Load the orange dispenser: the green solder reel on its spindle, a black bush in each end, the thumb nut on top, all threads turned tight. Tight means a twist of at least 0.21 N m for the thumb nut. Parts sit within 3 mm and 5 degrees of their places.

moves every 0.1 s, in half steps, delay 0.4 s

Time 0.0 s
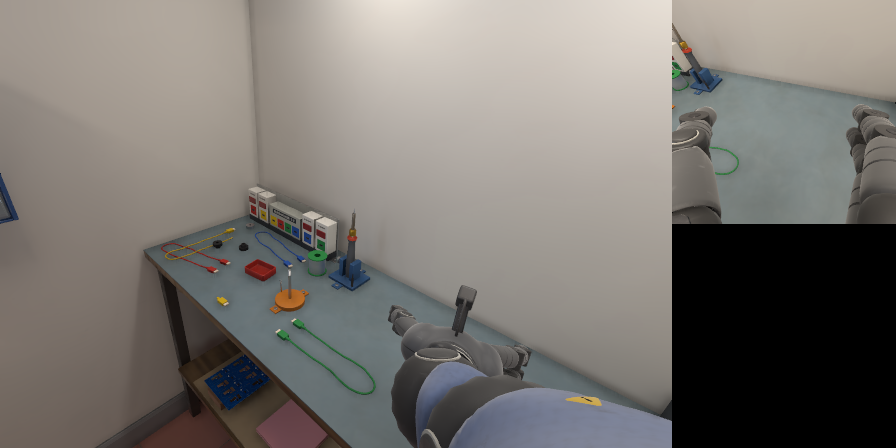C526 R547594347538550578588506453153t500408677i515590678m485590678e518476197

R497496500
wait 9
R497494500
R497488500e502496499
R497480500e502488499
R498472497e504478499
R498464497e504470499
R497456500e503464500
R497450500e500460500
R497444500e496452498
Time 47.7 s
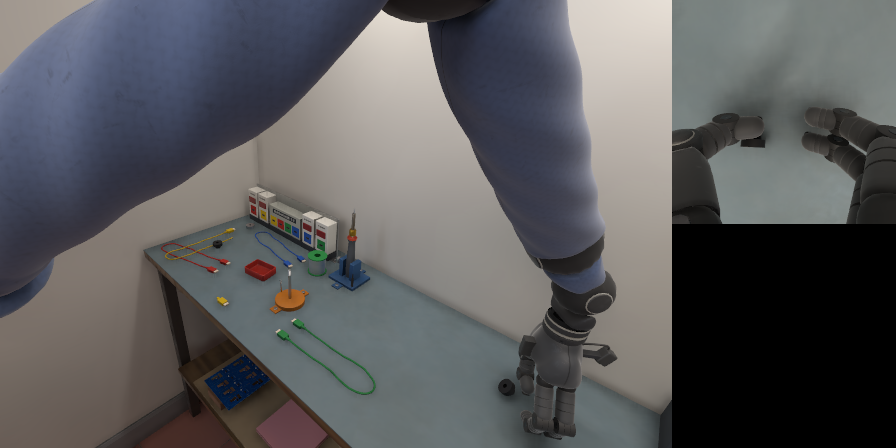C526 R592640353500600500477500403041t500468659i515530660m485531660e510479311

R478498504
R478498504
R478498504
R476498506
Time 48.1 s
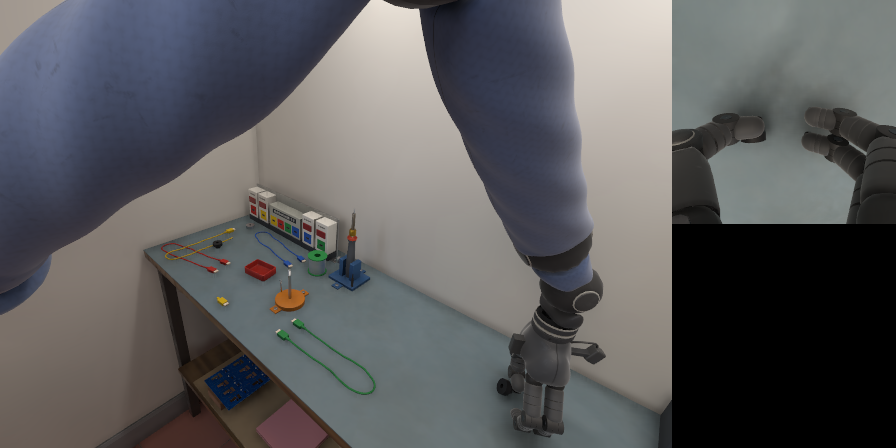C526 R588640354501600500477500403041t500468659i515530660m485531660e509477311

R476500506498500501500
R476500506
R476498506
R480488503
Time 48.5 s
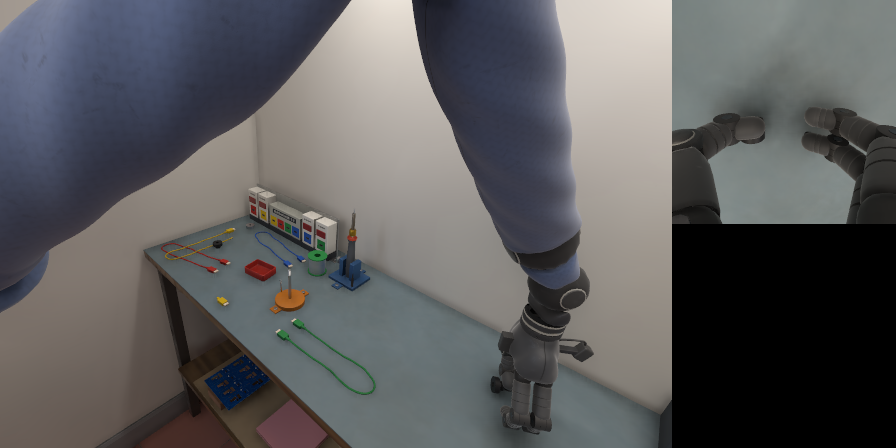C526 R583639355501600501477501403040t500469658i515530660m485531660e508475310

R486476505
R505468519
R522466531
R528476536
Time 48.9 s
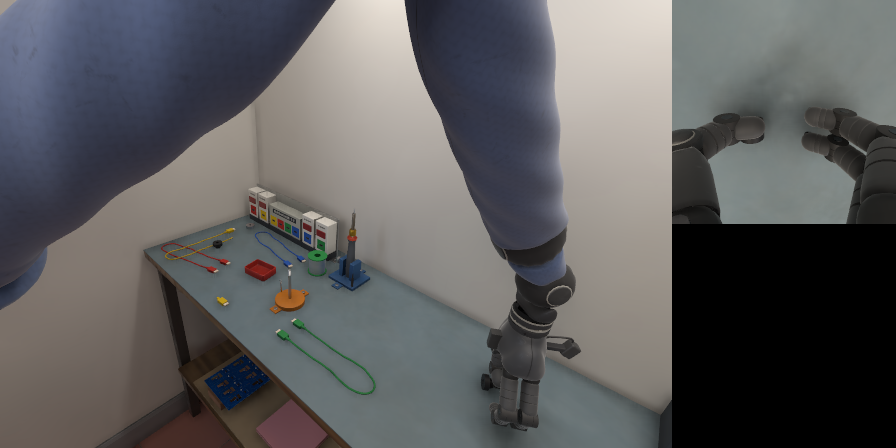C526 R579639356500600500477500403040t500468659i515530660m485531660e506474310

R525486532
R515494519
hold
hold
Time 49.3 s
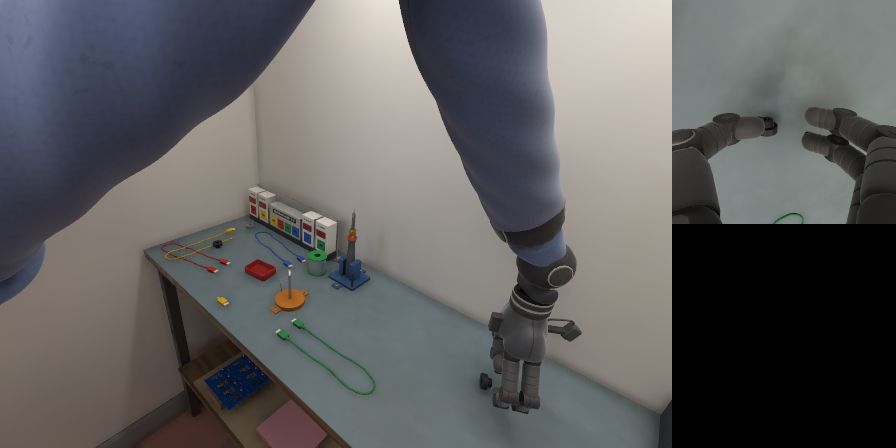C526 R583633361500600500477500403040t500468659i515530660m485531660e506473313

hold
R494508482
R491520466500502500500
R492530463
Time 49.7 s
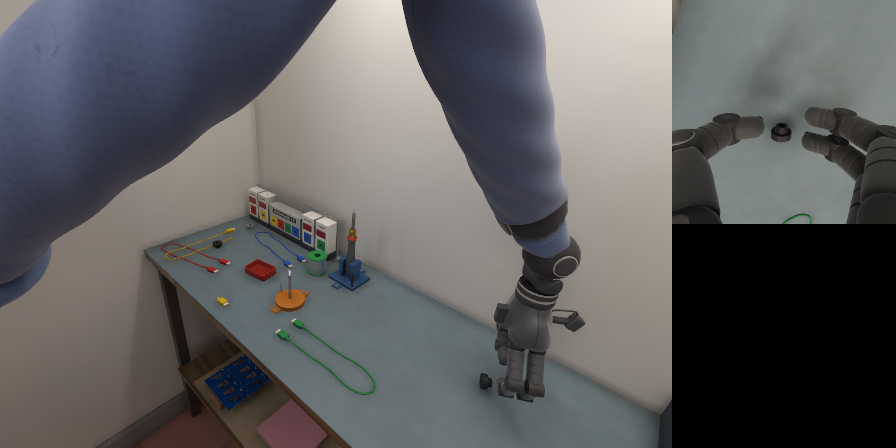C526 R585632364500600500477500403040t500468659i515530660m485531660e506474315

R491532469
R488532484
R486526495e519526498
R487514503e514520499
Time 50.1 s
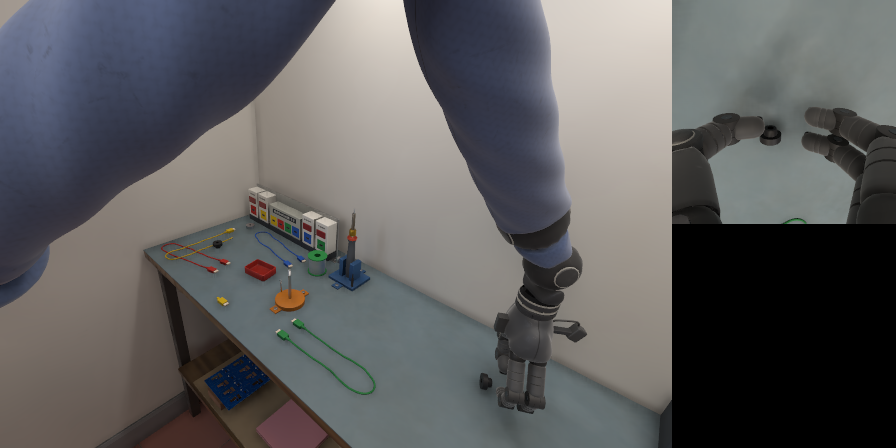C526 R584637358500600500476500403040t500468659i515530660m485531660e507475312

R487500503e507510502
R487490503e504504505
R487488503e501502504
R487488503e501502504
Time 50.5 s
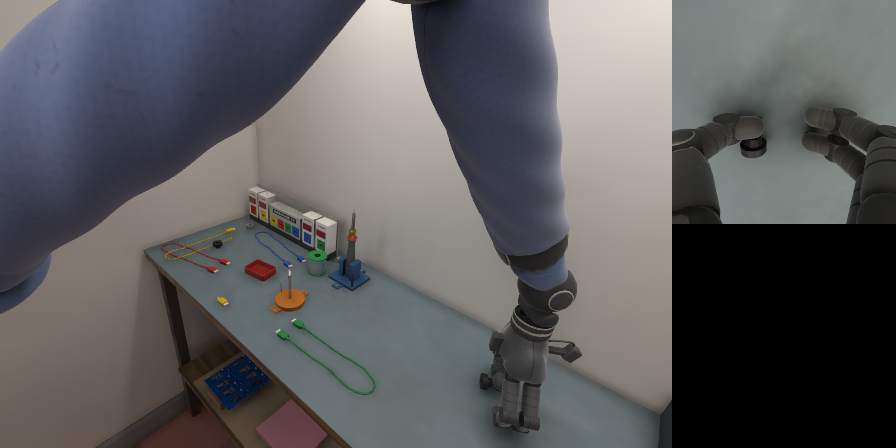C526 R581643357500600500476500403040t500468659i515530660m485531660e509477311

R487488503e501502504
R487488503e501502504
R485490504e504504505
R485492504e504504505
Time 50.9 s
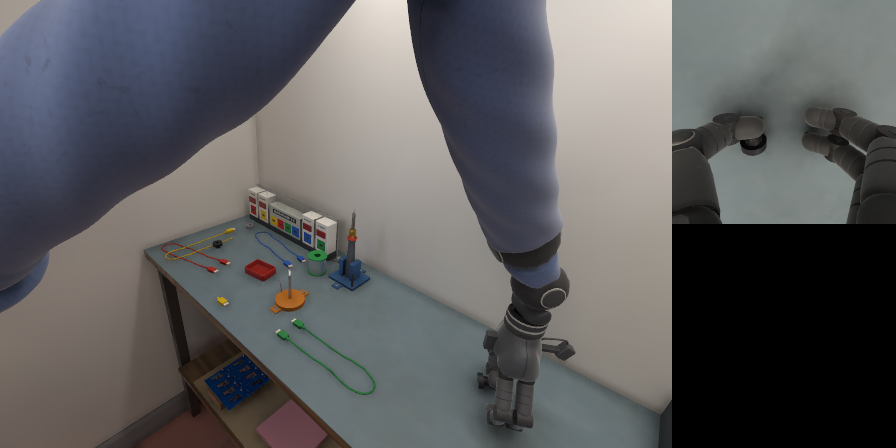C526 R579641357500600500476500403040t500468659i515530660m485531660e508476310

R485494504e504504505
R484496502e504506505
R482494503e502504503
R485482504e498498504
